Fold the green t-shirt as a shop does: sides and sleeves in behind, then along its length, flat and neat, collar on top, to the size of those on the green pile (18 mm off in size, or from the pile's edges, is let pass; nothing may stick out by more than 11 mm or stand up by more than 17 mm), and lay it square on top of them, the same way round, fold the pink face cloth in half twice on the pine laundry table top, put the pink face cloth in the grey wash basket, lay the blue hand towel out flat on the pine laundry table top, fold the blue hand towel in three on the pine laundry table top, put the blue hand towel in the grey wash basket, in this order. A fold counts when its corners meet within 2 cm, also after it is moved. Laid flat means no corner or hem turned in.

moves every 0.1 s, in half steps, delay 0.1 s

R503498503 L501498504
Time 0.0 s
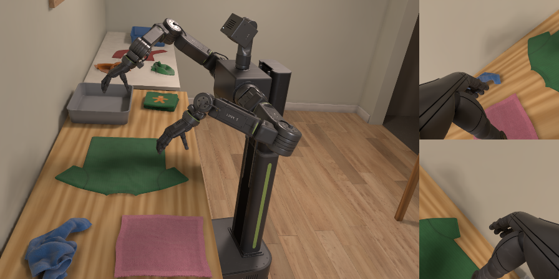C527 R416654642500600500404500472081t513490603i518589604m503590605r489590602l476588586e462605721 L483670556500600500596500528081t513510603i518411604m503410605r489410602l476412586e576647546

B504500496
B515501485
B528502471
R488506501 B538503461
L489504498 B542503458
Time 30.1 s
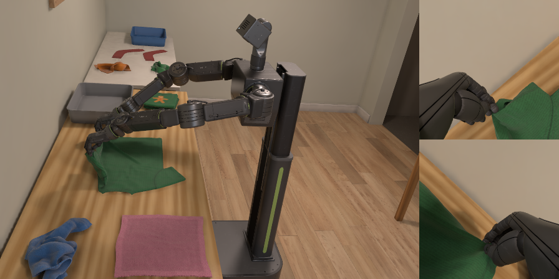C527 R386731690474596497404474489000t511543600i518548605m504550606r490542602l477544592e477658729 L398711608474597497596526512000t512447596i517462602m504458603r490460602l476459592e497649584

R507498503
hold
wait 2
L504498499
L498500499
R502500501 L485504497
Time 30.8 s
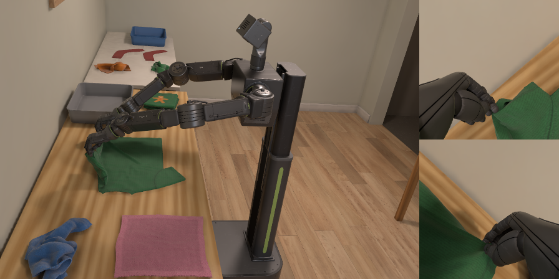C527 R387731691474596497404474489000t511543600i518548605m504550606r490542602l477544592e477658730 L398711608474597497596526512000t512447596i517462602m504458603r490460602l476459592e498649584

R502504501 L471512499
R502506501500500498500 L458516498
R502506500 L452518497
R502506500 L452512497499502502500
R502504500 L458508498
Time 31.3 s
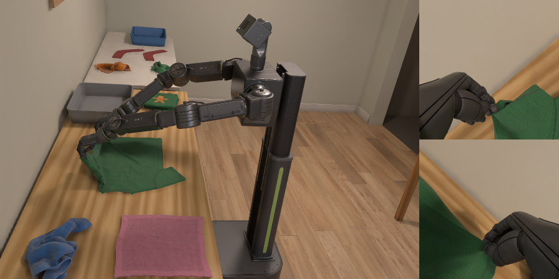C527 R386732691475597497404475489000t511543600i518548605m504550606r490542602l477544592e478659728 L389715607475597497596525512000t512447596i517462602m504458603r490460602l476459592e494654593

R502504501 L479508499e485554619
R502502501 L498508499e492534580
Le496516536
R506500499 L510502498500498500500
hold
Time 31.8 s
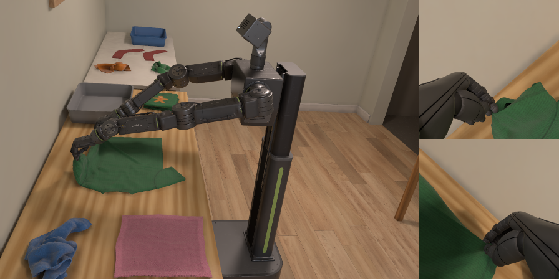C527 R386733691475597497404475489000t511543600i518548605m504550606r490542602l477544592e478660727 L384716607474597497596526511000t512447596i517462602m504458603r490460602l476459592e491663612

hold
hold
L509496502
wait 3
R509496502 L515486503
R511494502e499498506 L526486504e513476398
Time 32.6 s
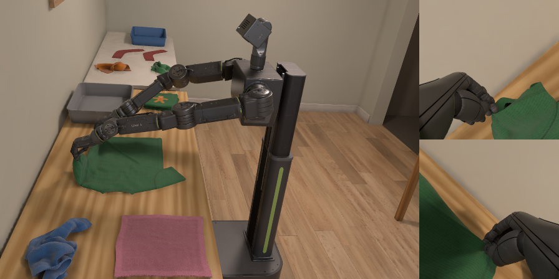C527 R386733691475597497404475489000t511543600i518548605m504550606r490542602l477544592e478661727 L384716607474597497596526511000t512447596i517462602m504458603r490460602l476459592e491663613

R515492503e497498513 L540484503
R515494501499500502500e500496518 L553494500500500500500
R515490501e500494516 L552488502500500502500
R517492502 L551486506
R518492506499500502500 L553488508
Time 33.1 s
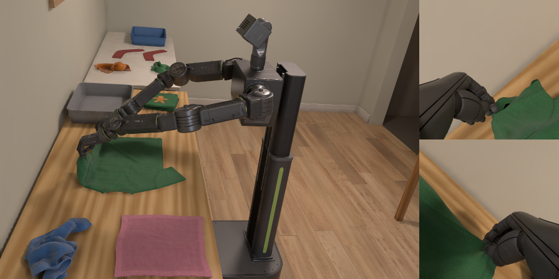C527 R388732691474596497404474489000t511543600i518548605m504550606r490542602l477544592e478659730 L391714607473596496596527511000t512447596i517462602m504458603r490460602l476459592e495656592

R519494504499500504500 L558494509500500502500
R519496504 L563498508501500504500
R521496501499500504500 L567500507499500504500
R521496503499500504500 L569502506499502506500
R524496505499500504500 L570506508499502506500e534506455
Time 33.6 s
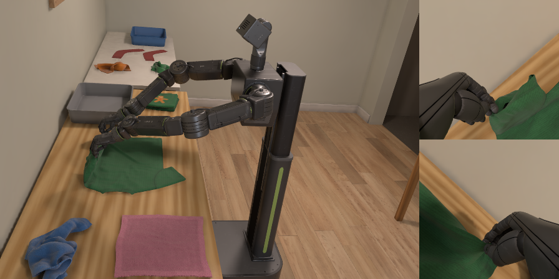C527 R391731691471596496405471489000t511543600i518548605m504550606r490542602l477544592e478658735 L404713609470595496595530511000t512447596i517462602m504458603r490460602l476459592e502655578

R522498505501500504500 L570512510499500506500e532510462
R521502503 L568518509499500506500e533516465
R519506504500500502500 L565528507499500506500e528522473
R517506502499500502500 L561534506499500506500
R517506502 L557536505499500506500
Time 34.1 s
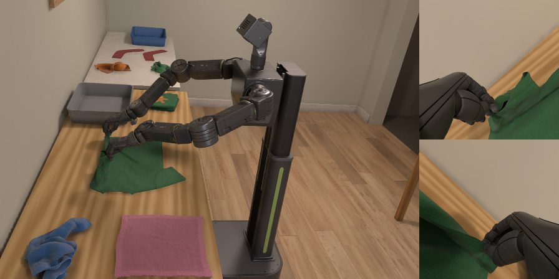C527 R396732692469595496406469489000t511543600i518548605m504550606r490542602l477544592e479658740 L419717610465594495593535511000t512447596i517462602m504458603r490460602l476459592e510657568

R515508503499500502500 L551536506499500506500
R515508503 L546536503499500506500
R513508503500500502500 L540536505
R512508499500500502500e495492487 L536534504499500504500
R508508500e489470470 L530530503499500504500
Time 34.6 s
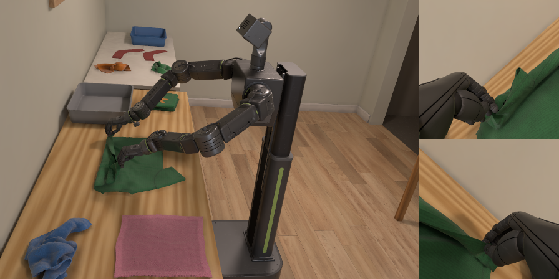C527 R399734692467594496406467489000t511543600i518548605m504550606r490542602l477544592e480659742 L429725611461592495591540511000t512447596i517462602m504458603r490460602l476459592e515664564

R507506503e484462461 L528530504
R505504503e489464463 L525530502501500504500
R506504501e494480473 L519522502
hold
hold
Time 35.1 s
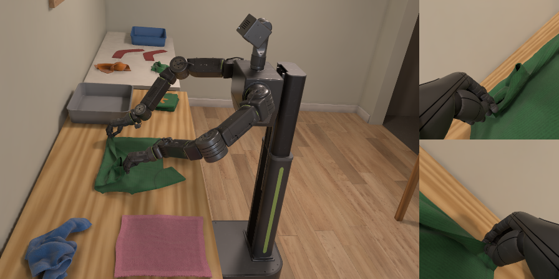C527 R400735692467594496406467489000t511543600i518548605m504550606r490542602l477544592e478653736 L434731612458591495590542511000t512447596i517462602m504458603r490460602l476459592e518669564

hold
hold
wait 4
L508500500499500502500
L517502502
L525506502
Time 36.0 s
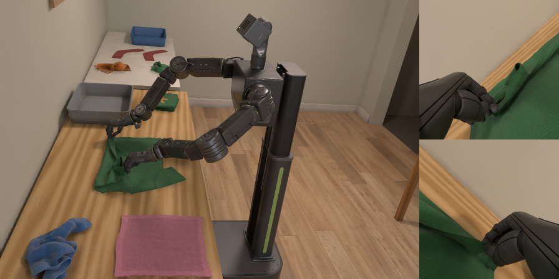C527 R400736692467594496406467489000t511543600i518548605m504550606r490542602l477544592e478652736 L435732612458590495590543511000t512447596i517462602m504458603r490460602l476459592e519669564

R502498501 L530508503499502502500
L531510503499500504500
L532510505e509508496
L530510503501500504500e507504496
L523506503e507504496
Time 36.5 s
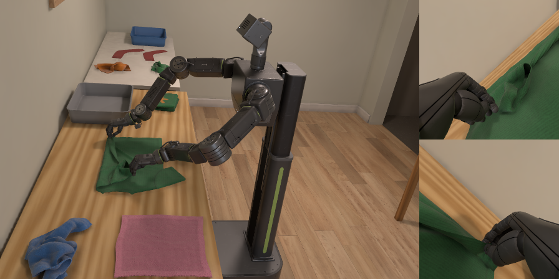C527 R400736692467594496406467489000t511543600i518548605m504550606r490542602l477544592e477652736 L441734612456589494589545510000t512447596i517462602m504458603r490460602l476459592e522671562

L515504501e504504499
hold
L504500501r500498500l500497500
hold
Lt504491494i499510495m500506497
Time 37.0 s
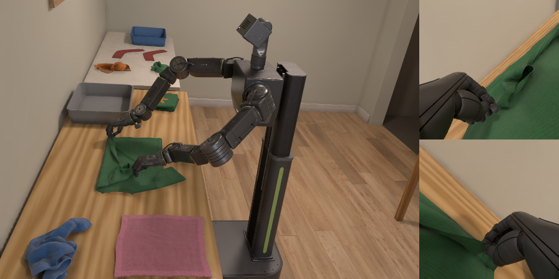C527 R400736692467594496406467489000t511543600i518548605m504550606r490542602l477544592e477653736 L444735612455589495588545510000t512447596i517462602m504458603r490459602l476458592e523671561

Lt502498500i500505497m499503499
Rt505520488i498482492 L500494500500500498500t501501502i501503497m499502499
R503498503501500496500t504511495i499488495m500491496r500502500l500502500 L500486498500500492500t500508505i501499499m500498500r500497500l500498500
R505500503502500489500t502493502i498499499m500499498r500507500l500507500e500500498 L497474495501500485500t499519508i501492501m500494501r500494500l500495500
R505500503502500483500t501484504i497505500m500502499r500509500l500509500 L496464493501500479500t498526509i501486502m500490502r500493500l500493500
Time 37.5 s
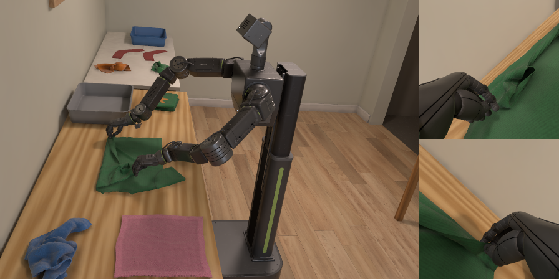C527 R400736692468595496406468489000t512543600i520547605m503550606r490543602l477545592e477652736 L443733612458590495590543510000t512449598i520461601m503458603r490457602l476455592e523670561

R505500503503500477500t502483505i498504500l500505500e498494490 L496456491502500475500t498523508i501490502m499492502r500494500
R503498503504500474500t502480503i499509500m500507500r500508500l500507500e495490481 L495450489504500472500t498525507i502487502m499489501r500492500l500493500
R502496501504500472500t500492501i500504500m500504500r500505500e497490480 L493448489503500470500t499520505i501493502m500495501r500497500l501496500
R502496501502500475500t500492500i500508500m500508500r500509500l500508500 L493450489503500470500t500513501i500492501m501493500r500493500l500492500
R504496499503500477500t499499500i500502500m500503500r500504500l500505500e497500480 L496454491504500472500t501504499i498498501m501499500r500498500l500497500
